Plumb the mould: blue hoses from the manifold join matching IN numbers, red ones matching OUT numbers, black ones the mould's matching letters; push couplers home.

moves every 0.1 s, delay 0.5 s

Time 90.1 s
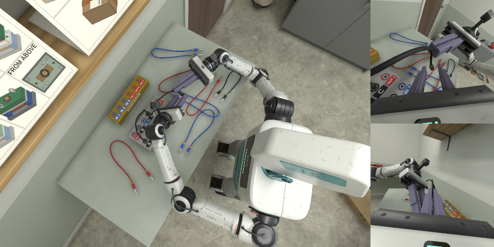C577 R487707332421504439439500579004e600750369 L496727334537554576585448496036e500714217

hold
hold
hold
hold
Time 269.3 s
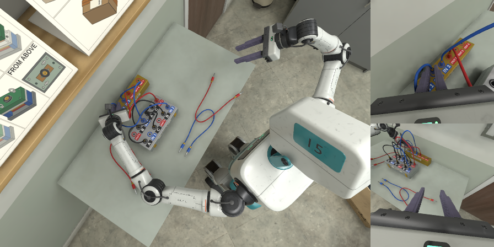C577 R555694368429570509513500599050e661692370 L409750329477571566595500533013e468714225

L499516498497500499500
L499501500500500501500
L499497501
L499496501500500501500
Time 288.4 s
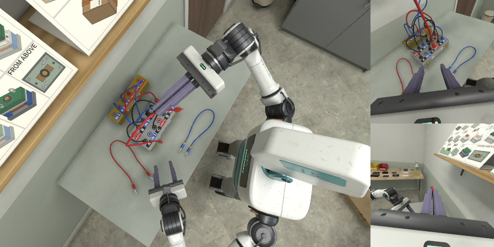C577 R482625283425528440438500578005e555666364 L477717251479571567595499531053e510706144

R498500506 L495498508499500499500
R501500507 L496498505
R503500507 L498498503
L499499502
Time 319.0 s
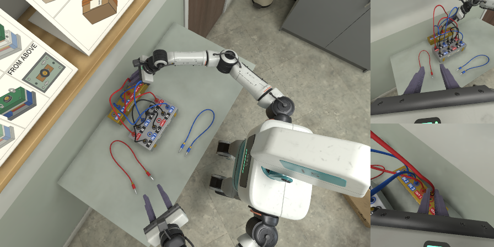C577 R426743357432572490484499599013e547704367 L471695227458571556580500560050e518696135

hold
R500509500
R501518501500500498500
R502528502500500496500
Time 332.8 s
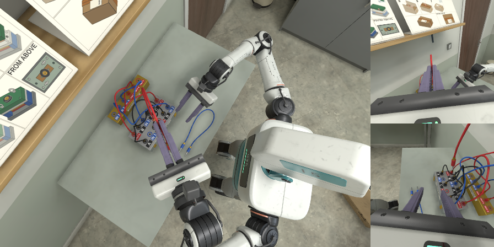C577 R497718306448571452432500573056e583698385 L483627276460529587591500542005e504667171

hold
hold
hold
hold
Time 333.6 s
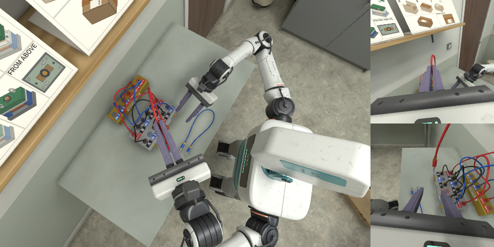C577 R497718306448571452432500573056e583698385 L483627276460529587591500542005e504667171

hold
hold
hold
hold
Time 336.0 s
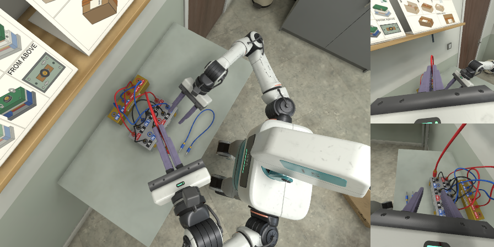C577 R488709302445571457432492573056e571694382 L483627274460529587591500542005e504667170

hold
hold
hold
hold
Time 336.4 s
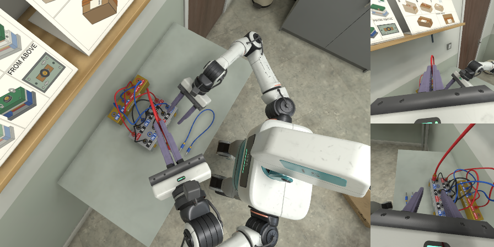C577 R488709302445571457432492573056e570694381 L483627276460529587591500542005e504667171

hold
hold
hold
hold
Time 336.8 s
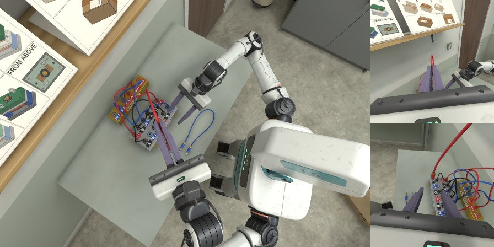C577 R488709302445571457432492573056e570694381 L483627276460529587591500542005e504667171

hold
hold
hold
hold
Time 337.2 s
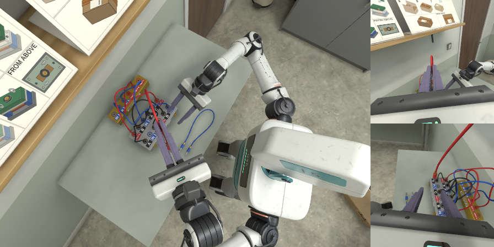C577 R488709302445571457432492573056e570694381 L483627276460529587591500542005e504667171

hold
hold
hold
hold
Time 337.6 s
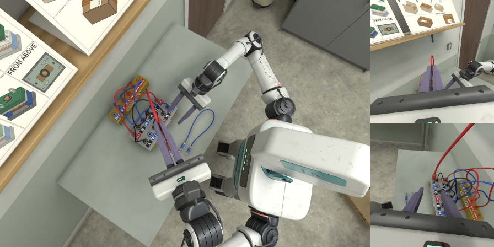C577 R488709302445571457432492573056e570694381 L483627276460529587591500542005e504667171

hold
hold
hold
hold
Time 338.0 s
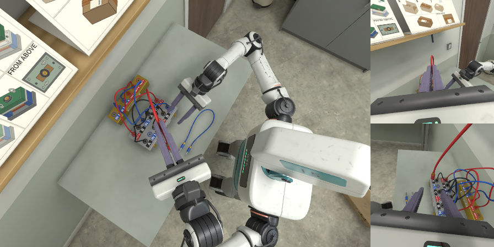C577 R488709302445571457432492573056e570694381 L483627276460529587591500542005e504667171

hold
hold
hold
hold
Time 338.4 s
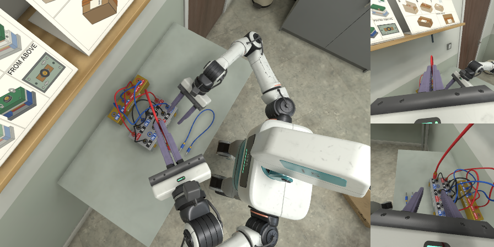C577 R488709302445571457432492573056e570694381 L483627276460529587591500542005e504667171

hold
hold
hold
R498500498501500500483 L499500501
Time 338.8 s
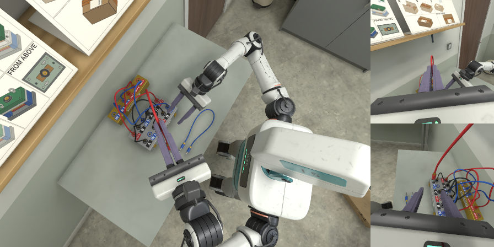C577 R488709302445571457432492573056e570694381 L483627276460529587591500542005e504667171

R495499495
R491499491 L498500500
R488499488e486494493
R487499487500500501500 L499500500
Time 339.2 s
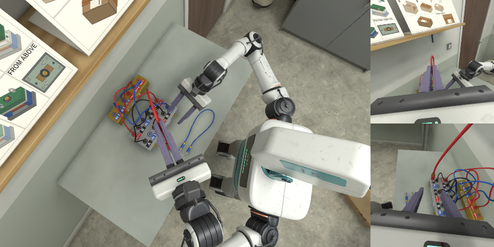C577 R488709302445571457432492573056e570694381 L483627276460529587591500542005e504667171

R488499489 L499499500
R489500490 L500499500
R490500491 L501500500
R491500492 L502500499
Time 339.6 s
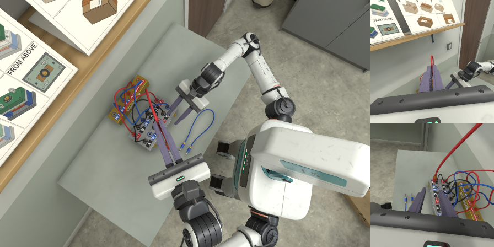C577 R485708299445572457432491573039e567693380 L483627276460529587591500542005e504667172

R492500492
R491499492 L501500500
R492500493 L501500500
R494500494
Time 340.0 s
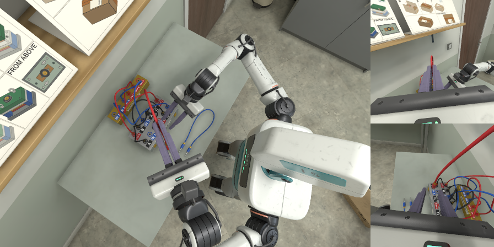C577 R480708294445572457432491573039e561691376 L483627276460529587591500542005e504667172

R496500497
hold
hold
R500500500500500500461
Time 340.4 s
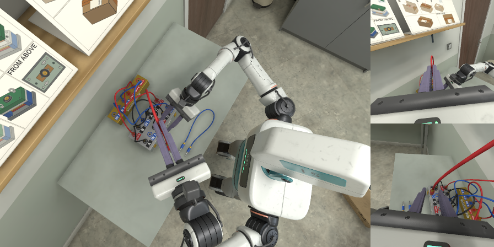C577 R476708290445571457432491573039e556691374 L483627276460529587591500542005e504667171

hold
hold
hold
hold
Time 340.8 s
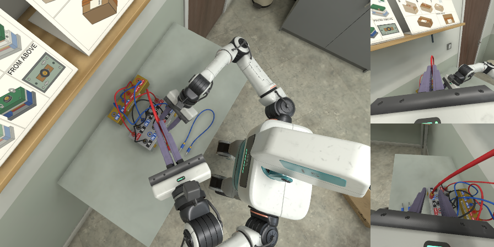C577 R475708289444571457432491573039e554690372 L483627276460529587591500542005e504667171

hold
hold
hold
R499499502500502500500 L498503500500501500500
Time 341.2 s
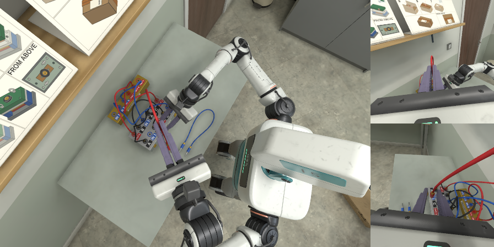C577 R475708289444571457432491573029e554690372 L483627276460529587591500542005e504667171

R497496505500505500500 L497507499500502500500
R494493510499509499500 L496509498500503500500
R491490514498513499500 L497509498500503500500
R490488518498516499500 L496510498500503500500
R488487521498518499500 L495512497500503500500
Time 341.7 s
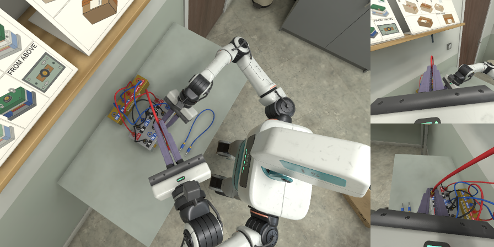C577 R475708289444571457432491573013e554690372 L483627276460529587591500542005e504667171

R488486521498519499500 L494514497500504500500
R488487521497519499500 L493516497500505500500
R490493519497518499500 L492518496500506500500
R491502517498515499500 L492519496500506500500
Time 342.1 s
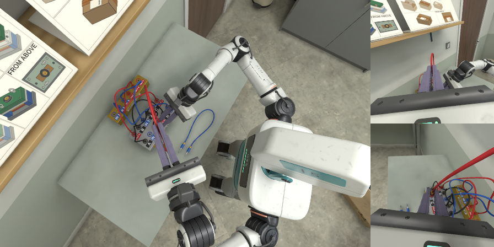C577 R472705293440571464442493581013e554688372 L482631275463529588592500539005e503670170

R494518512499510499500 L491521496500506500500
R496533507500506499500 L490524495500507500500
R498545504500503500500e505515507 L488527494500508500500
R500550501e506520508 L486531494500509500500
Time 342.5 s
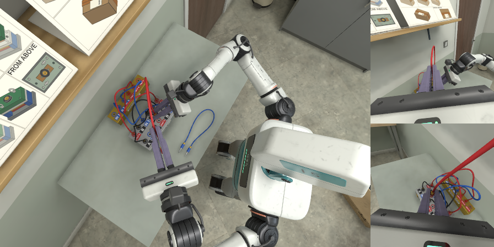C577 R467700302433571479467497594013e553684370 L479637274469529590594500533005e501677167

R501549500e505522507 L485534493500510500500
R500545500 L485536492500510500500
R500539500 L486533492499510500500
R500532501 L489528494499508500500
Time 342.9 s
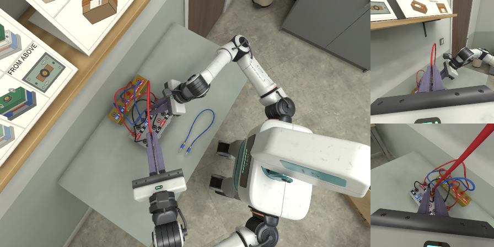C577 R464707308432572489483499599013e553685370 L475646272478529593597500523005e500686164

R500521501 L492521496500506500500
R500513500 L495513497500504500500
L497506498
hold
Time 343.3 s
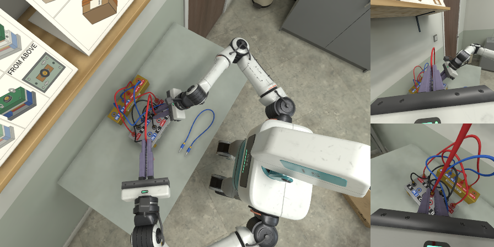C577 R464727308431572489484499599013e555694373 L469661268491529595600500509005e499699162

hold
R499500500
hold
hold
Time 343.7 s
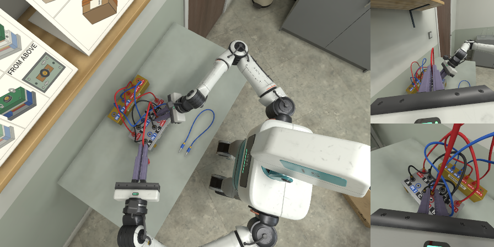C577 R464738308432572489484500599013e556699374 L465670266501529596600500499005e499705163

hold
hold
hold
R501505501
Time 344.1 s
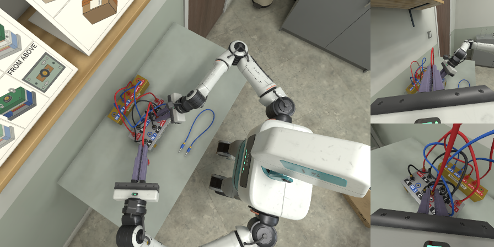C577 R464738308432572489484499599013e556699374 L465671266501530596600500499005e499705163

R501510503500500499500
R499512503
R497511501
R498511500
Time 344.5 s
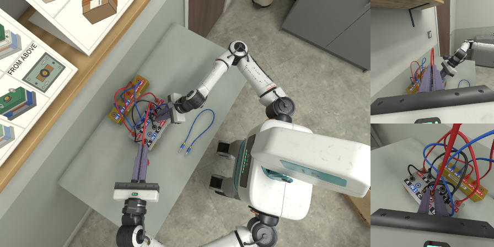C577 R464738308432572489484499599013e556699374 L465671266501530596600500499005e499705163

R499510500
R500506500
hold
hold
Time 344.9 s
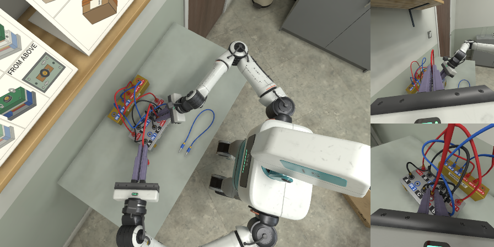C577 R464741309432573489484500599013e556701374 L465671266501530596600500499005e499705163

R501509500500500499500
R502518501500500498500
R503526502500501496500e499506499
R504532502500501493500e497504498
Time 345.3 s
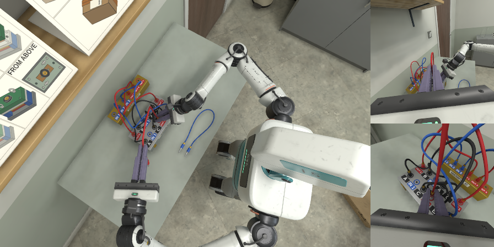C577 R464745309432573489484500599013e556703374 L465671266501530596600500499005e499705163

R505538503500500491500
R505540503501500491500
R506537503501501491500
hold
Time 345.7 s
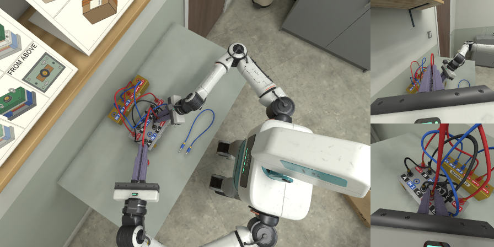C577 R464747309432572489484499599013e557704374 L465671266501530596600500499005e499705163

R497503501500500499500
L496502502
hold
hold
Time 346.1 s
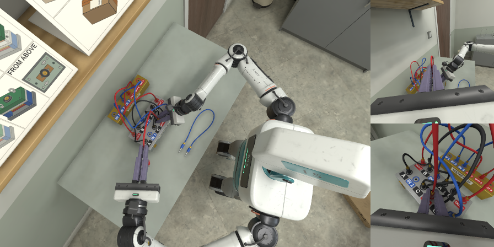C577 R463751309432573489484500599013e556704374 L466670266501529596600500499005e499705163

hold
hold
R498502501500500501500
R498500501500501502500
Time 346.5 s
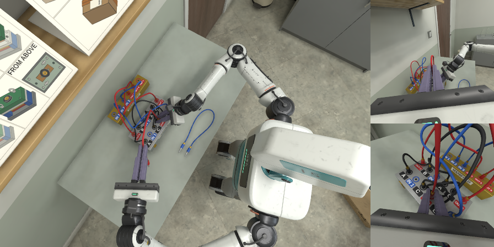C577 R463751309433573489484500599013e557705374 L465671266501530596600500499005e499705163

hold
hold
R497500501500500501500
R497500501500500501512
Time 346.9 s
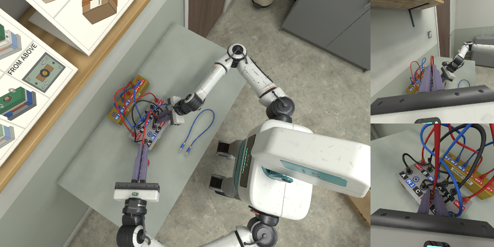C577 R463751309433573489484500599013e556705374 L465671266501530596600500499005e499705163

hold
hold
hold
R501499500
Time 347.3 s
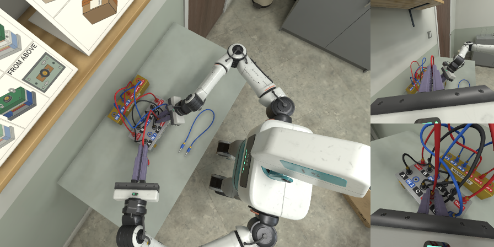C577 R463751309432573489484500599013e557705374 L465671266501530596600500499005e499705163

R504496501
R508490502
R514482502
R519473503
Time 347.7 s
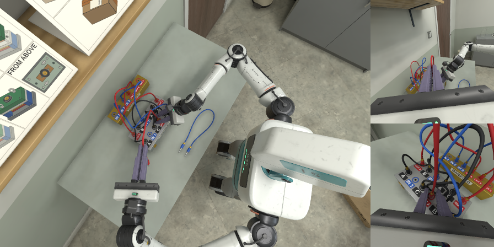C577 R463751309432572489484500599025e557705374 L465671266501530596600500499005e499705163

R522465504e514482508 Le500500500
R523460502e513480507
R521457498499500500500e509481504
R517458491497499499523e503481500
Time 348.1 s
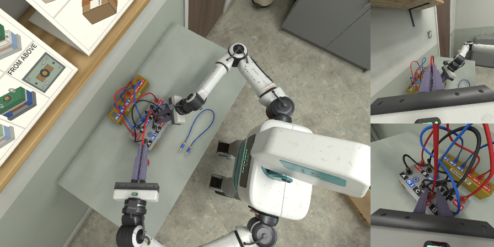C577 R465749310432572489484500599025e558704375 L465671266501530596600500499005e499705163

R512463479495499499500
R507468467492499499500
R503472457489498498500
R502475452488498498500
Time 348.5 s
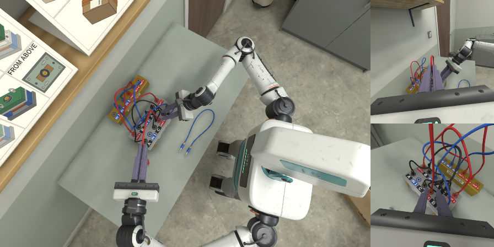C577 R474734311431572489484500599025e564697378 L465671266501530596600500499005e499705163

R502476449488498499500
R501475448487497499500e478487481
R501475449487497499500e479488480
R502477451488498499500
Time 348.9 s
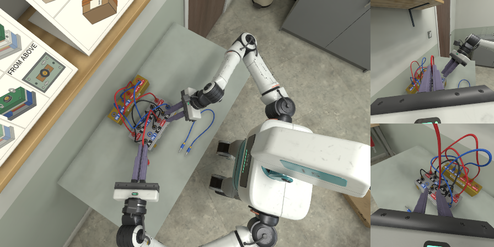C577 R480717302432571483483508598032e561690377 L465671266501530596600500499005e499705163

R502480456489498499500
R501482465491498499500
R501488476493499499500
R500493486496499500500
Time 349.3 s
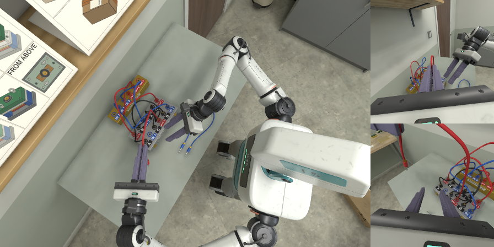C577 R481706280435569467480526594048e551685368 L465671266501530596600500499005e499705163

hold
hold
hold
R494501499501500502488
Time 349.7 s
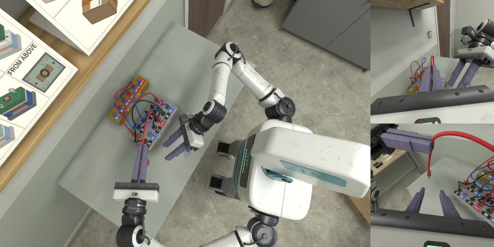C577 R482697261438564455479541588048e542681359 L465671266501530596600500499005e499705163

R486501497503501505500
R475502496504501507500
R468501495505502508500
R468500494503502506500
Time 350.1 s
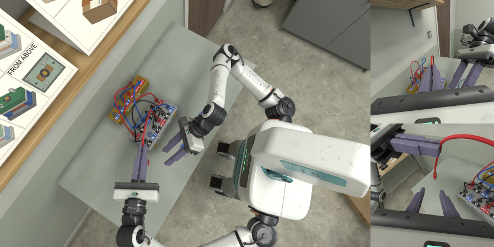C577 R482695258438562452478545587048e541681357 L465671266501530596600500499005e499705163

R472498494501501504500
R480498496
R488499498
R495499499
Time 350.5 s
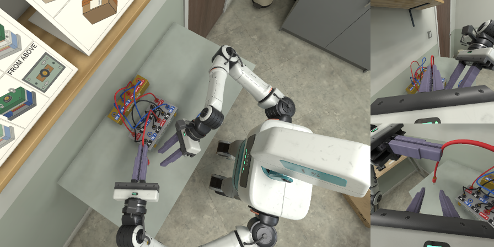C577 R476696257434560455476540589037e539681355 L465671266501530596600500499005e499705163

hold
hold
R500500500500500500464
hold
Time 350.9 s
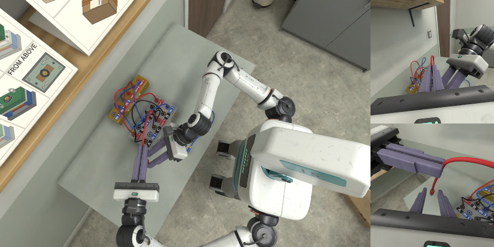C577 R464695254430557458475536590036e535682349 L465671266501530596600500499005e499705163

hold
hold
hold
hold
hold
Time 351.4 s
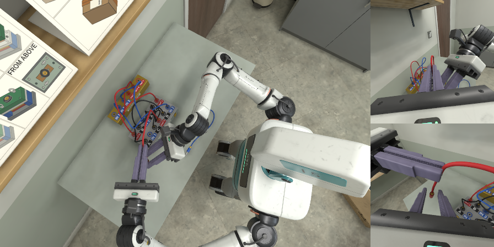C577 R462695254430557458475536590036e534682349 L465671266501530596600500499005e499705163

hold
L500500500500500500517
hold
hold
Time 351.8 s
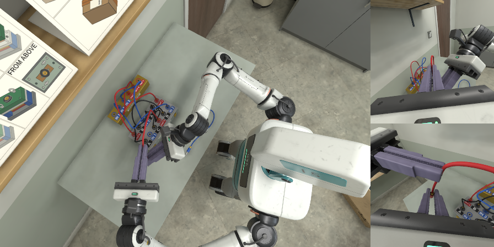C577 R462695254430557458475536590013e534682349 L465671266501530595600500499005e499705163

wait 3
L500499498
L500498493
L500496487499500500500
L500494480497500500500
L499494476493500500500
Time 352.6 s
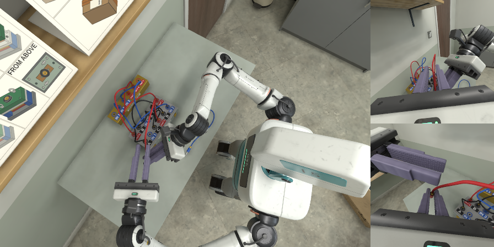C577 R462695254430557458475536590013e534682349 L465671266501530596600500499022e499705163

L499494476489500500500
L500495477486500501500
L500495478484500501500
L500496482486500500500
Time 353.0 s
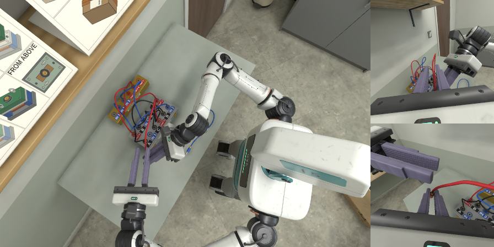C577 R462695254430557458475536590013e534682349 L465670262501531595600500499022e500705162

L500497487491500500500
L499499492495500500500
hold
hold
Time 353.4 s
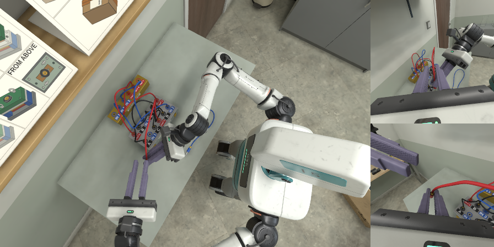C577 R462695254430557458475536590013e534682349 L465667253501544590600500499022e500696160

hold
hold
R503500505501499500500 L501503499499498500528
R507500511 L501506496499496500500
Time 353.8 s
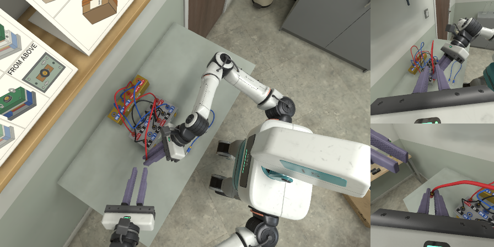C577 R462695254430557458475536590013e534682349 L465666246501557582600500499022e500687162

R513499522502499500500e514498519 L502512492498492499500
R518498531503499500500 L503518488497488499500
R522498539503499500500 L504522485496486499500
R524499545503499500500 L504525483496484499500
R524499548504498499500 L504526482496483498500
